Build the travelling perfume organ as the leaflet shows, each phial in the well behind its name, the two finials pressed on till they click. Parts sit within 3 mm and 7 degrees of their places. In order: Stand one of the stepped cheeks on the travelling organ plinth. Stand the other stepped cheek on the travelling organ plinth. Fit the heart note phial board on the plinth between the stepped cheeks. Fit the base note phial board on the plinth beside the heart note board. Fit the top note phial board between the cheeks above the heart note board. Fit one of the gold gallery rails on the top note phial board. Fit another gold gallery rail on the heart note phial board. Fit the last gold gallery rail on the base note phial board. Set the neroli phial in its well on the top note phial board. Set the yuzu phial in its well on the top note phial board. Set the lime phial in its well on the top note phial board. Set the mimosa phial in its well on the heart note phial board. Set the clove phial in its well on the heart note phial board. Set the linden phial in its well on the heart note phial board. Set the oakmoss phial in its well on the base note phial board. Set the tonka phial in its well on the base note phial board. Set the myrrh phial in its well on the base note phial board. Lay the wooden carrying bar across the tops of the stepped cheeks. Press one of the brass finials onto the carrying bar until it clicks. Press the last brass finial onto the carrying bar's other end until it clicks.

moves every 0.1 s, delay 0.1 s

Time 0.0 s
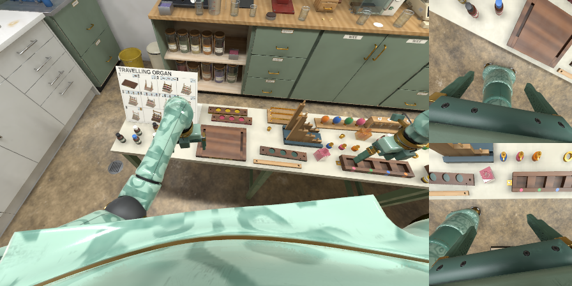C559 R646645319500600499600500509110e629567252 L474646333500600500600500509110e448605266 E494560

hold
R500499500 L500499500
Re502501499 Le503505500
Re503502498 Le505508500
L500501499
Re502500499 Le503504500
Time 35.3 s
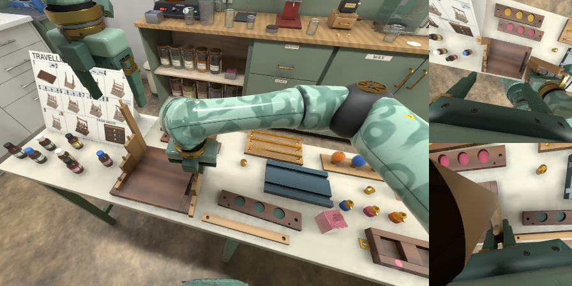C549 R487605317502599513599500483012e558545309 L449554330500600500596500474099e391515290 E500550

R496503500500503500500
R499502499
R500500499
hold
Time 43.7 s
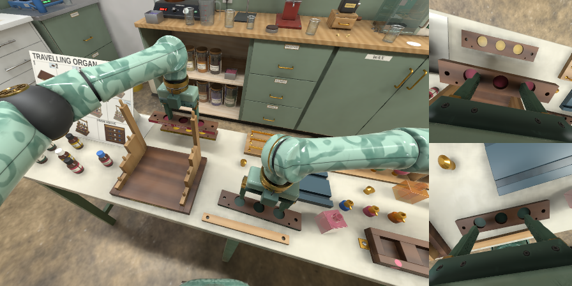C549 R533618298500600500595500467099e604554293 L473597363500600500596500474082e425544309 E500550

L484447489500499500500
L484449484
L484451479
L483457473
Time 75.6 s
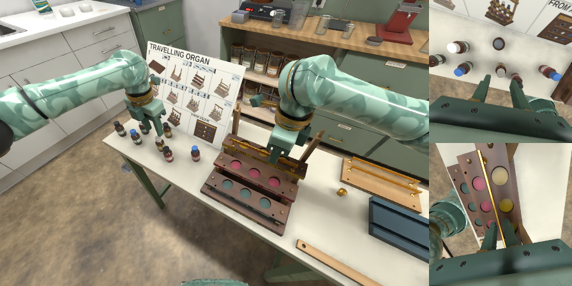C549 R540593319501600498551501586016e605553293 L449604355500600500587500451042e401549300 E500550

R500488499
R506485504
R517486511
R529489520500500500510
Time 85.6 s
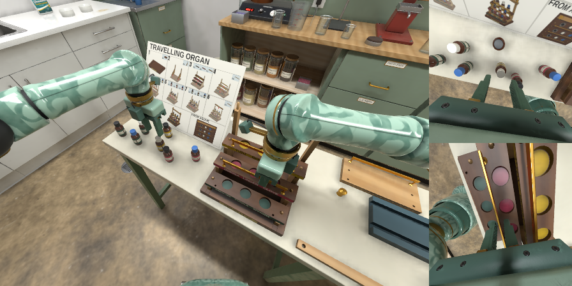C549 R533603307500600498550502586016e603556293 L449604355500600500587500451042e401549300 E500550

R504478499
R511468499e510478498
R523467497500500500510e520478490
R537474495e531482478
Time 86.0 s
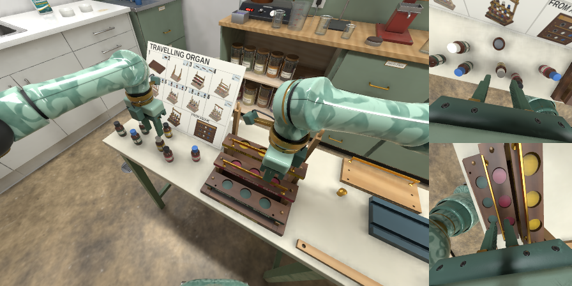C549 R535594307499600498550502586016e605549293 L449604355500600500587500451042e401549300 E500550

R548484495500501499500e538488467
R553492495e539494459
R554498497
R554503501500500500500
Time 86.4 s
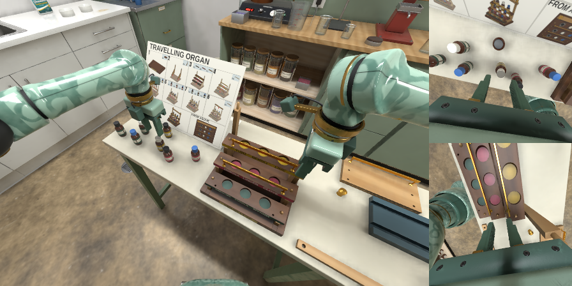C549 R554586305499600499551502586026e620544280 L449604355500600500587500451042e401549300 E500550

R553507505
R552511509501501499500
R551513513
R550515515
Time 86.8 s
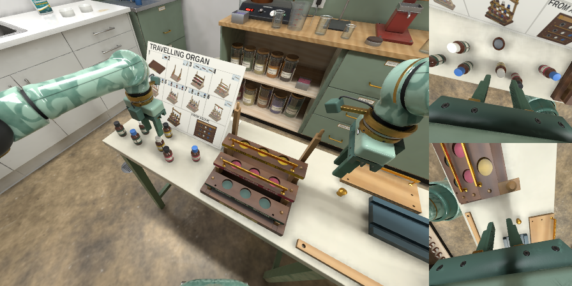C549 R574588306499600499551502586026e631544261 L449604355500600500587500451042e401549300 E500550

R550516515
R550516514
R550515513501501499500
R551514512
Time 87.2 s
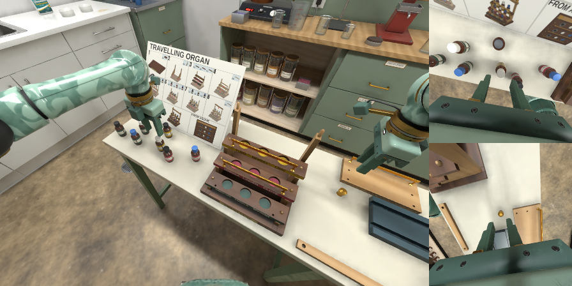C549 R598595313499600499552501586026e635543251 L449604355500600500587500451042e401549300 E500550

R551514511
R551513510
R551513508
R551514508
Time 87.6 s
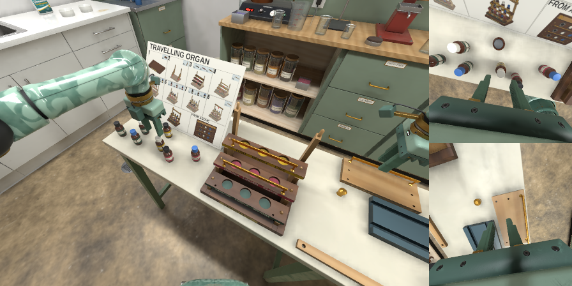C549 R620601317500600499552501585026e636543247 L449604355500600500587500451042e401549300 E500550

R547514507501501499500
R540514506
R530513505
R517510503
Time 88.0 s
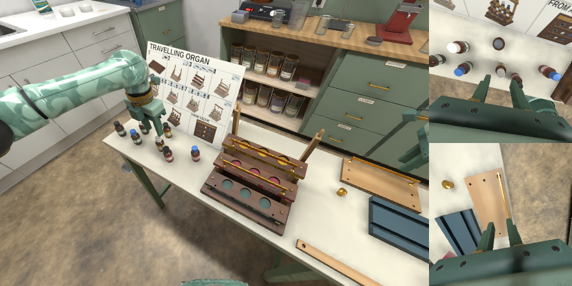C549 R641607320500600500553500585026e635545248 L449604355500600500587500451042e401549300 E500550

R507507502
R502503501
R501501500
hold
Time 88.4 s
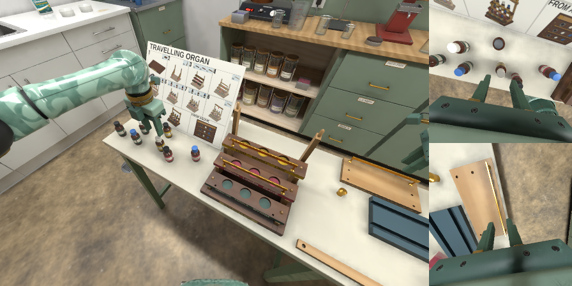C549 R646610321500600500553500585026e635546250 L449604355500600500587500451042e401549300 E500550

hold
hold
R499506500
R500513500499500500500
R500518500
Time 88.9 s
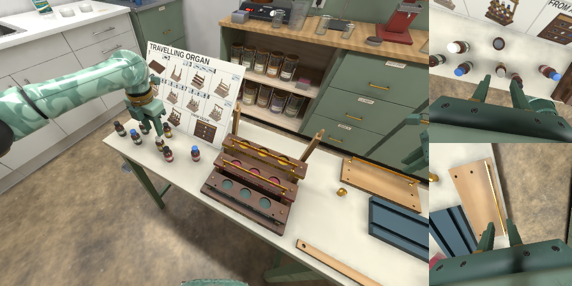C549 R646612321501600500553500585026e635547250 L449604355500600500587500451042e401549300 E500550

R500520500
R500517500
R500511500
R501505499
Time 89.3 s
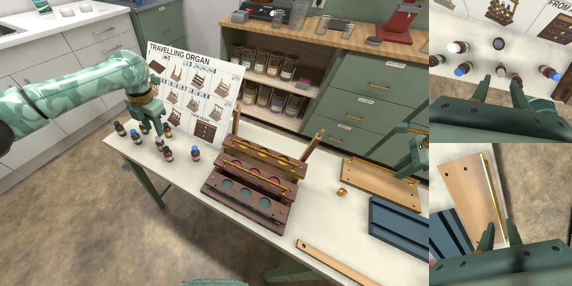C549 R646620321500600499553501585026e634550252 L449604355500600500587500451042e401549300 E500550

R500502499
hold
R500499500500499500474
hold
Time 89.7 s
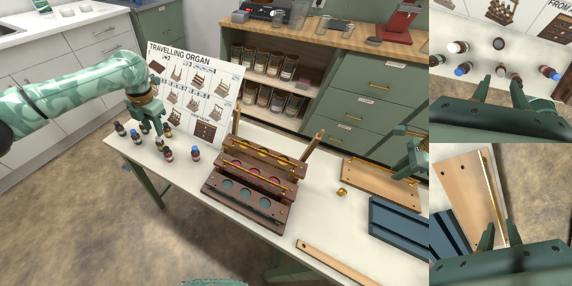C549 R646621321501600499553500585026e634550252 L449604355500600500587500451042e401549300 E500550

hold
hold
R499498499
R499491499
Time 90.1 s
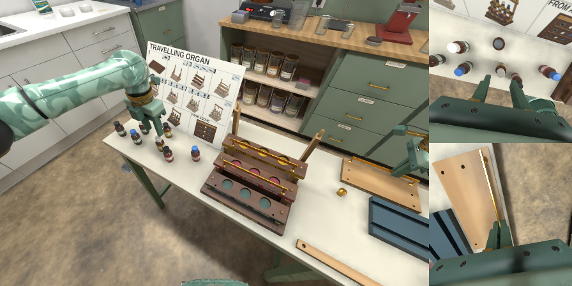C549 R646621321500600499552501585003e633550252 L449604355500600500587500451042e401549300 E500550

R498484498
R491479490
R482477480
R474476470 L500499499
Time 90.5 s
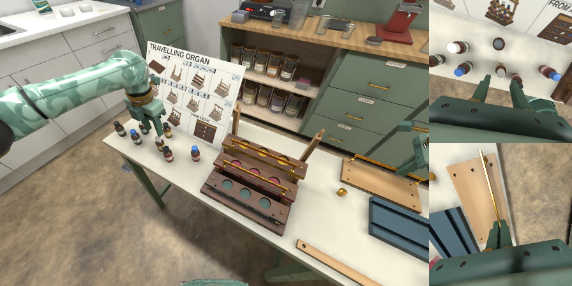C549 R643614318501600499552500585003e635547249 L449604355500600500587500451042e401549300 E500550

R468477465
R465479463
R463480463
R461480465
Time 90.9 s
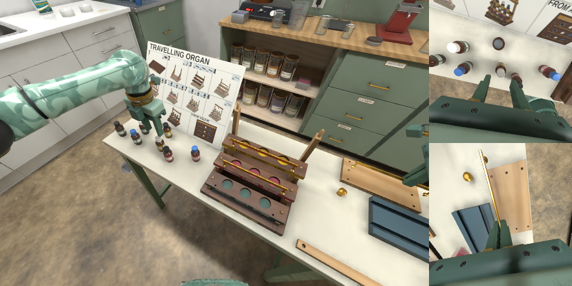C549 R630605304501600500552499585003e637537236 L449604355500600500587500451042e401549300 E500550

R459480468
R456480473e499491485
R454480478
R452480484499499500500
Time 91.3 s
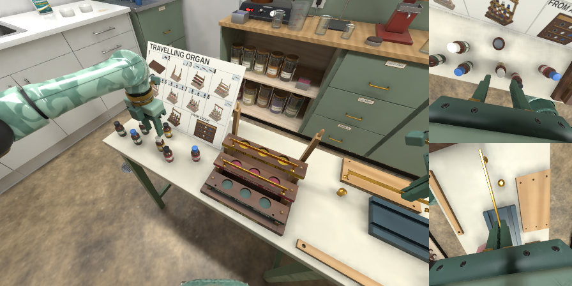C549 R612596292501600500552500585003e637529226 L449604355500600500587500451042e401549300 E500550

R450480490
R449481496
R449482500
R448483503
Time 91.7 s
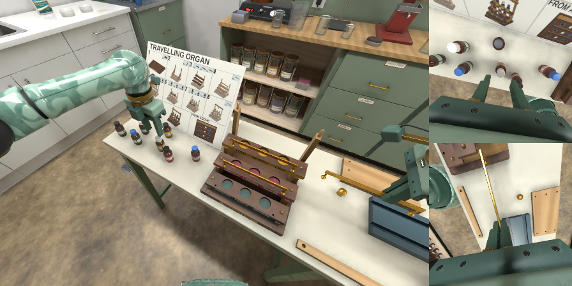C549 R590588289502600499552500586003e638533233 L449604355500600500587500451042e401549300 E500550

R447486505500499501500e485531564
R446490507
R446495507
R446502506
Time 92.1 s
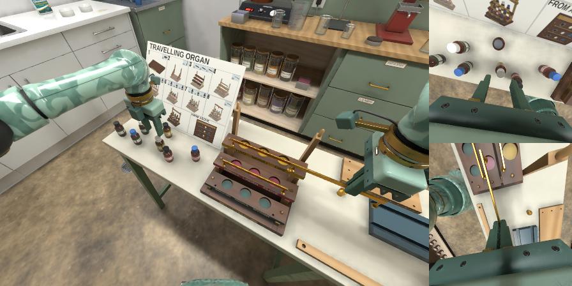C549 R567583292501600499551500586003e632545259 L449604355500600500587500451042e401549300 E500550

R447509506
R450516506500500501500e460518545
R452523506
R456529506
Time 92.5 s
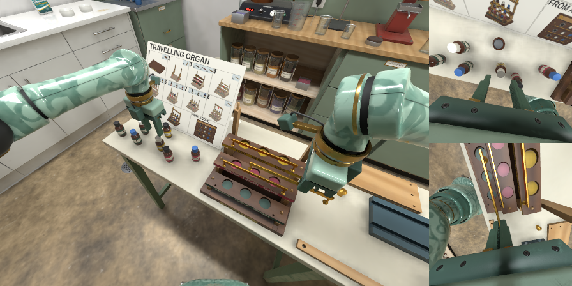C549 R545588295502600499551500586003e616550284 L449604355500600500587500451042e401549300 E500550

R460532506
R468532504e471534508
R477531503
R487524501
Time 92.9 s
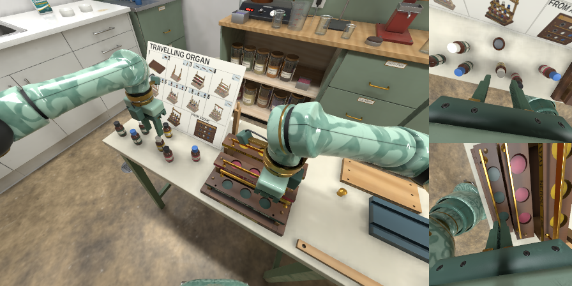C549 R530601297502600499551500586003e600562293 L449604355500600500587500451042e401549300 E500550

R495515500
R499508500500500501500
hold
hold
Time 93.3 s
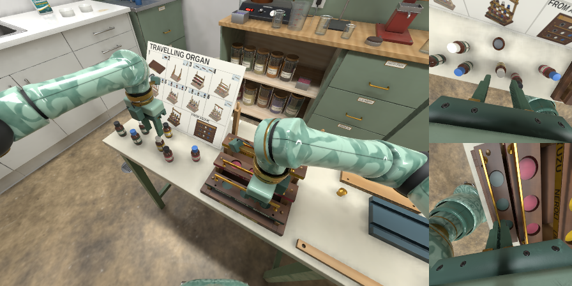C549 R527607298501600499550500586003e596569292 L449604355500600500587500451042e401549300 E500550

hold
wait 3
R500501497
R499502494
R498502494500499501500
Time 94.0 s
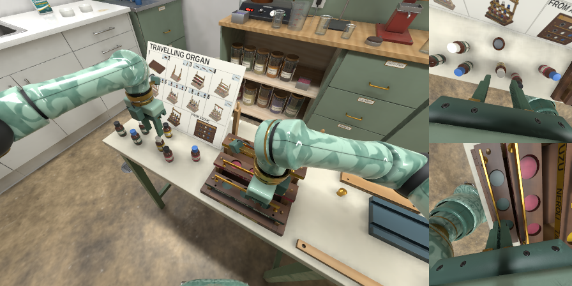C549 R527608297501600499551501586003e597570291 L449604355500600500587500451042e401549300 E500550

R498502495499499501500
R499503497
R500503499
R500504499
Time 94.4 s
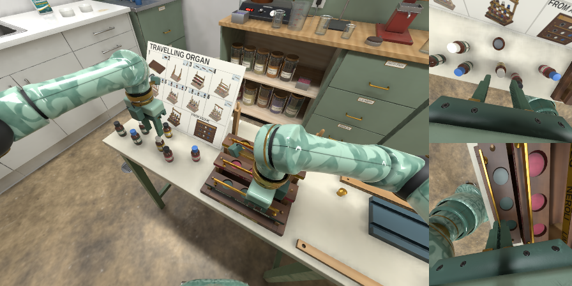C549 R527609295500600498550502587003e596571291 L449604355500600500587500451042e401549300 E500550

R500505499
R500505500
R500504500
R500502499
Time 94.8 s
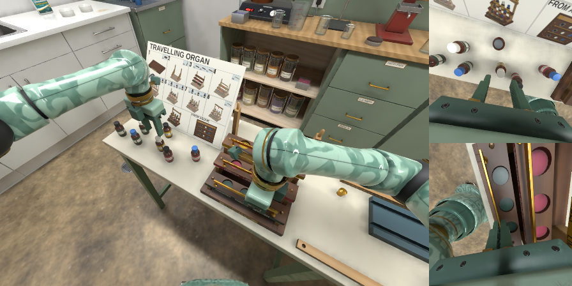C549 R527612296500600498550502587003e596573290 L449604355500600500587500451042e401549300 E500550

R500501499
hold
hold
R500500500500500500513 L500507500
L501514501
